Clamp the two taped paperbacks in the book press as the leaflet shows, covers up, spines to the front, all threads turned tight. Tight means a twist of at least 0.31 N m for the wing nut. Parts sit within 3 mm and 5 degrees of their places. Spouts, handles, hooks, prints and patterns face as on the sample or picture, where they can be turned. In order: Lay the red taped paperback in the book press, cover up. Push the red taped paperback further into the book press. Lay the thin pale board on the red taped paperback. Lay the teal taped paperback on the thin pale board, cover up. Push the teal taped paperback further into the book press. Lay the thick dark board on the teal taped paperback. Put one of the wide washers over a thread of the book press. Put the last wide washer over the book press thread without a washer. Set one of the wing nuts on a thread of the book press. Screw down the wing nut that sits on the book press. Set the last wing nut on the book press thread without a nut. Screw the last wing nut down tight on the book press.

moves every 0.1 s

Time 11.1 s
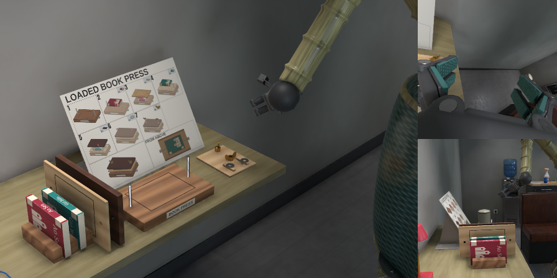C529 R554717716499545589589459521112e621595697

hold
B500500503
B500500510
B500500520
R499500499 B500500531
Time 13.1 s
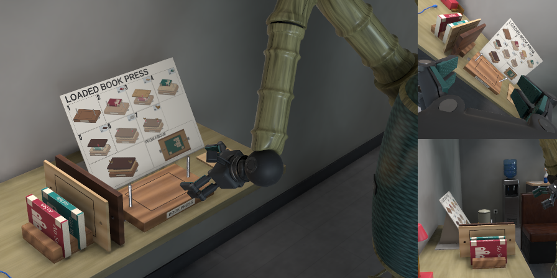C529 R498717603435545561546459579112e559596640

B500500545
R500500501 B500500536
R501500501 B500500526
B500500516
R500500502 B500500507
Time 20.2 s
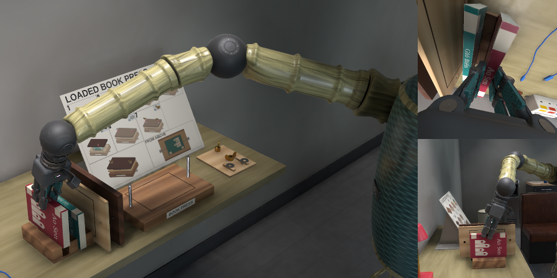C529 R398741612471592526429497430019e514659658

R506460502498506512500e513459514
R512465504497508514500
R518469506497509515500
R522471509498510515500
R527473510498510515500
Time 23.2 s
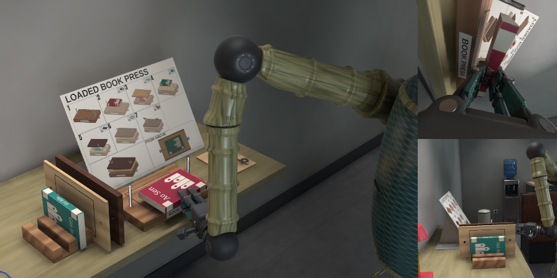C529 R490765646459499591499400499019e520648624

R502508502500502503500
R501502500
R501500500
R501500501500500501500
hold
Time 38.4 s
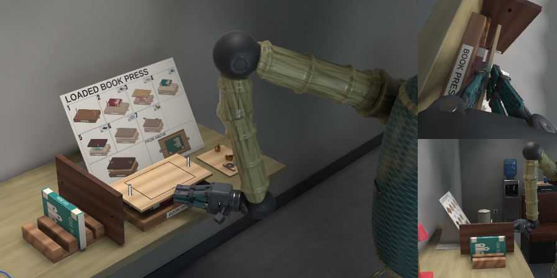C529 R485765651401500516500400500008e519648630

R501507500500500500510
R501503500500500500508
R500499500
hold
hold
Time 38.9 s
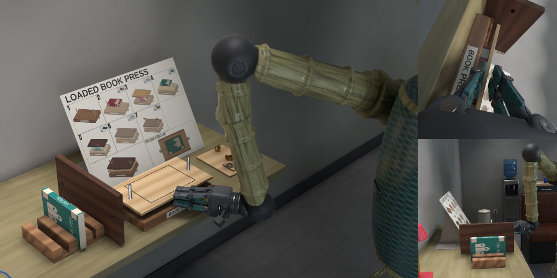C529 R485767651401500516500400500016e518650631

hold
hold
hold
R507500493
R514499486501500499500
R513497484505504496500
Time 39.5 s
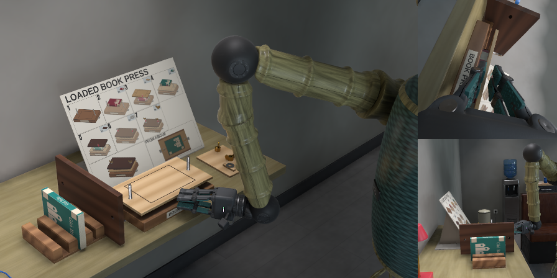C529 R488767648401500516500400499016e518650629

R508494485509509493500
R498488487513513490500
R489482488516515488500e518460493
R482478487517515486500e518457506
R478475487516514485513e519458512
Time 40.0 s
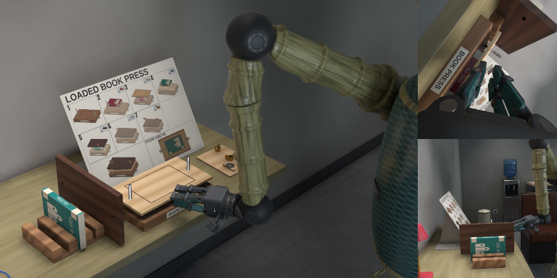C529 R485760641409512541477405477016e526633624

R474472486516512484500e522460505
R471469484516511482500e525463495
R468468483516510481500e525465491
R465467484515508479500e522472495
R462468485513505478500
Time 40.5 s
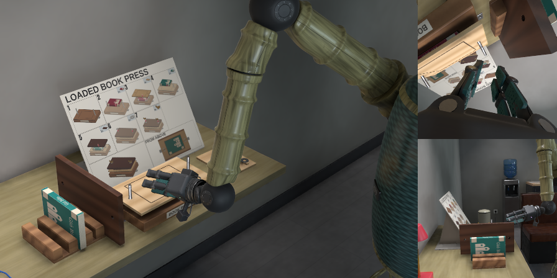C529 R468743633427526563441430460029e539614623

R460470484510501476500
R460473484507498475500
R459476485504495475500
R458481485499492475500
R459485487496490476500
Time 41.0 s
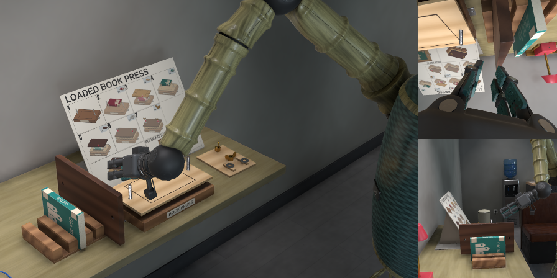C529 R443728623443554562418471450029e542607633

R459491488494488477500
R459498488492487477500
R458507489490487478500
R459514491489487479500
R463519494489488481500
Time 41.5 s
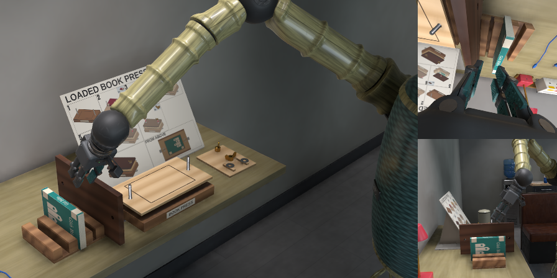C529 R420730618461584538424494435029e530621656

R469519495490490484500
R478516497493492489500
R488511498496495493500
R495506499498497497500
R498502500499498499500
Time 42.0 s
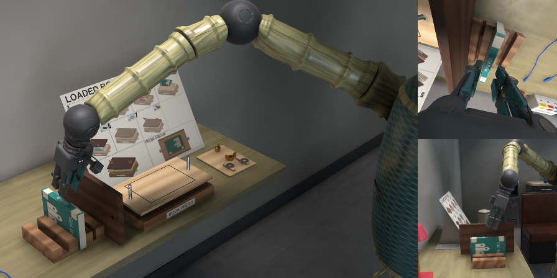C529 R411735617472593525431498428029e522638664

R500501500
R500501499
hold
hold
R501500500
hold
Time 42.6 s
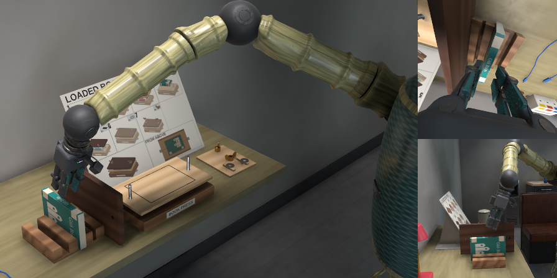C529 R411736616472593525431498427029e522639664

hold
hold
hold
R500500501
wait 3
R499506501500501500500
R496514503500501499500
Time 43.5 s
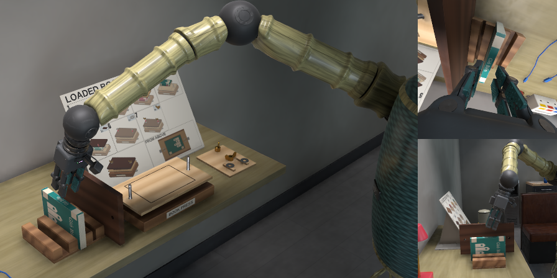C529 R411737617472593525431498428029e521639664

R493522505
R492526506
R494524506
R495518505
R496513504
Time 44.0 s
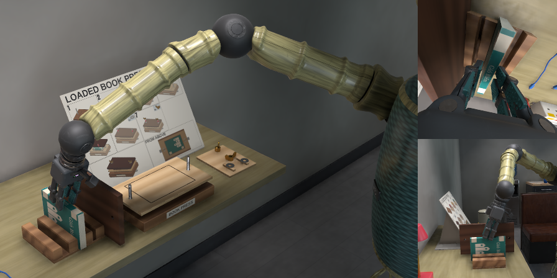C529 R408748620473593525431499428029e518648664

R497510503e497505496
R498506501
hold
hold
R501499501501501500471
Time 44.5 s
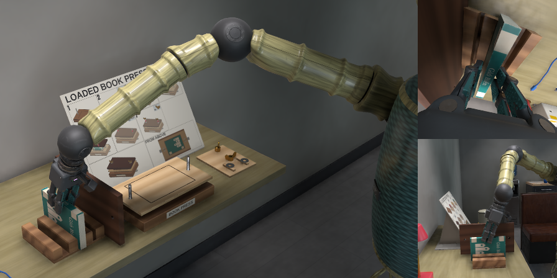C529 R406752621473593525431499428029e517650663

hold
R500500499500500500500
hold
hold
hold
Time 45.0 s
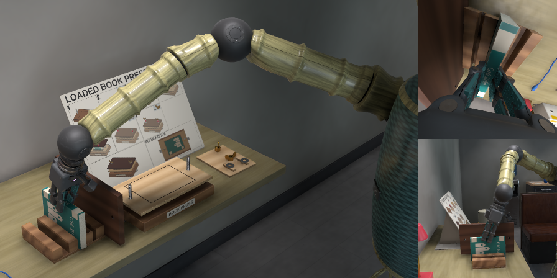C529 R406752621473593526430500428019e517650662

R500489500
R500478500500500501500
R501467500499502504500
R503463500498504507500
R505464501498506511500
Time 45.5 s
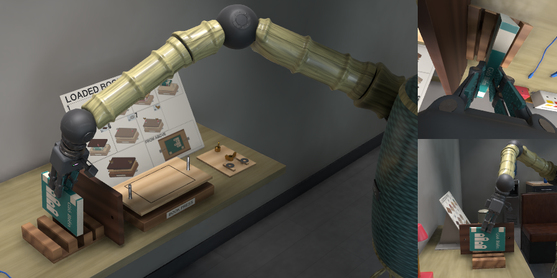C529 R407738621467591526427493432019e520642665

R508471503498509514500
R512475505498510515500
R516475506499510515500e522459495
R520476507499510515500e524458491
R522476508498510515500
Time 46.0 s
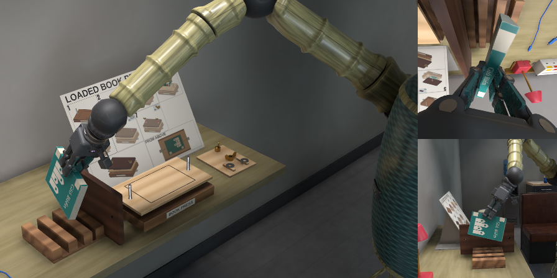C529 R414726624449580531422471444019e532620663

R524478510498511515500
R526480511499511515500
R529481511499511515500
R530482511499511515500
R531485513499511515500
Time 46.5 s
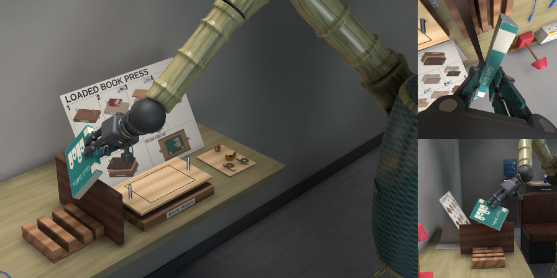C529 R429715630434563541425447461019e545602656

R532489514499512516500
R534492515499512515500
R535495515500512515500
R535500516500512515500
R535505516500513515500
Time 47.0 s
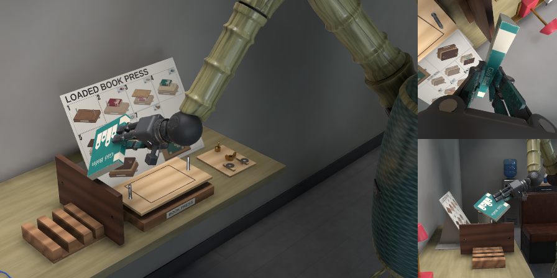C529 R450712639429541557439424478019e553594648

R535510516500513515500
R535514515500512515500
R534519515500512514500
R532524515500513514500
R531530514500513515500
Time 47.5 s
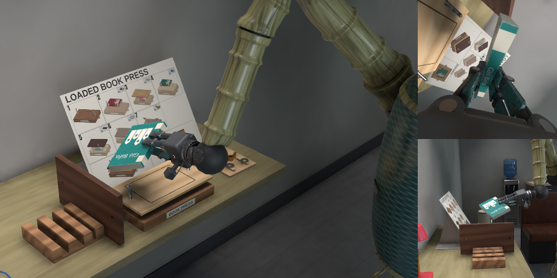C529 R467720647434524571456411489019e549599638

R529534511500513515500
R528537508500513515500
R527540506500512515500e471545473
R525545503500512515500e469552474
R523547499500512515500
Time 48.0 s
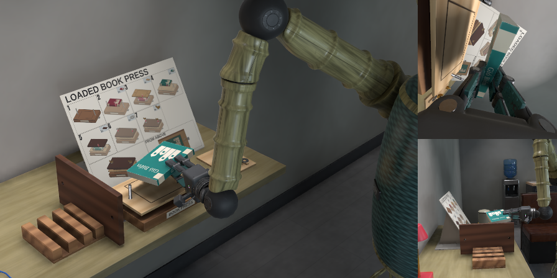C529 R482741651447507585482402497019e533620625

R520545496500510514500
R516539495500508512500
R511528495500506508500
R506517497500504505500
R504508498
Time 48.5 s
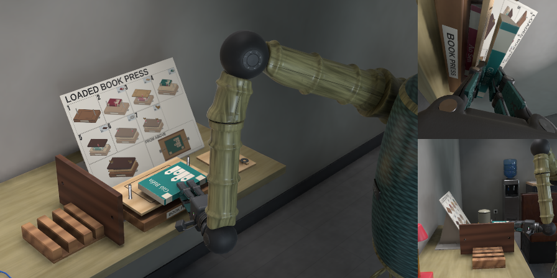C529 R490760649459498591501400498019e523643619

R502503499
hold
R500500500500500501500
hold
R500499500
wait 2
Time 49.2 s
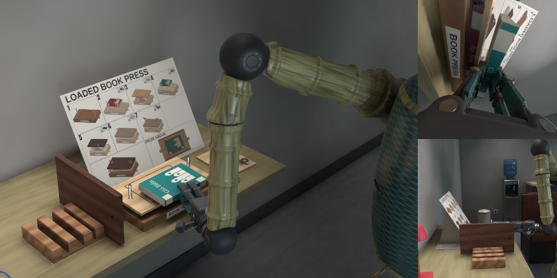C529 R490761649459498591501400499019e523643619

R500503500499500500500
R500506500498500499500
R500507500
R501506500499500499511
R501504500
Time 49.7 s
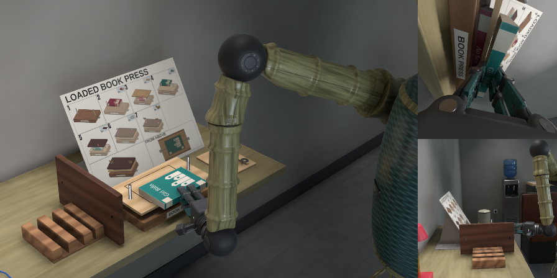C529 R490763649459501591500400501019e522645620

hold
R500500500
R500500499500499500500
R503500497498496499500
R506500494496493497500
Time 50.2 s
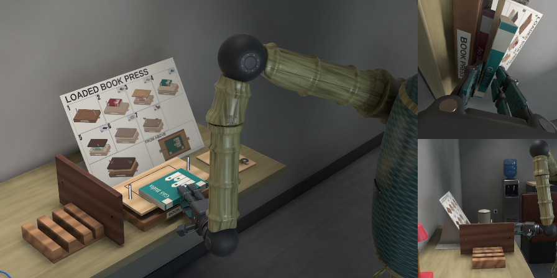C529 R490764648457503590499400503030e522644620

R509499491494489496500
R511499489493487495500
R508495491492486494500
R503490495492485494500
R497486501493487495500
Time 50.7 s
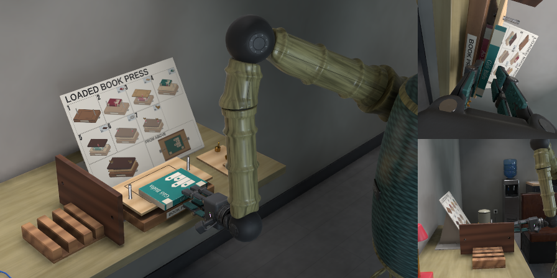C529 R494763644439517578489402513030e527632623

R493486505494489496500
R489491509497494497500
R487497512
R486500512
R489500511500500500500
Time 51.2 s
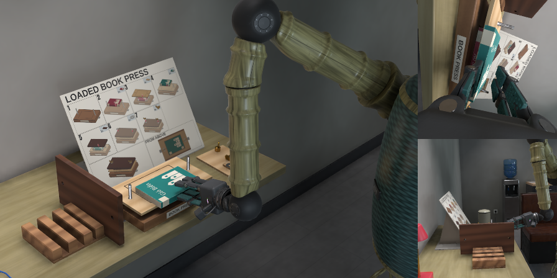C529 R488758648431526568481403518030e530624631

R494500506
hold
hold
R500500500
R500499501
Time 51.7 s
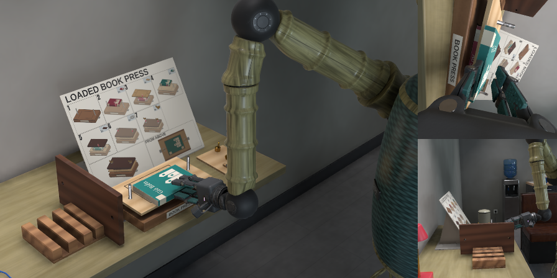C529 R487758650431526568481403518030e529624632

R496499504
R492500507
R491500509
R491500509
R492500507
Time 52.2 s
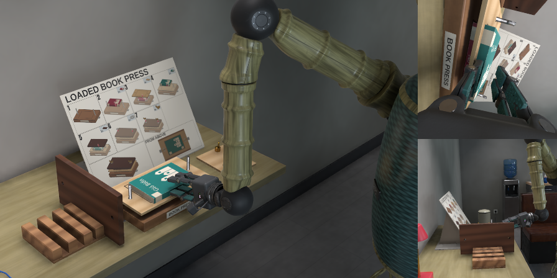C529 R483758654431526568481403518030e529624635

R494500505
R497500503
hold
hold
R503495497498501501500
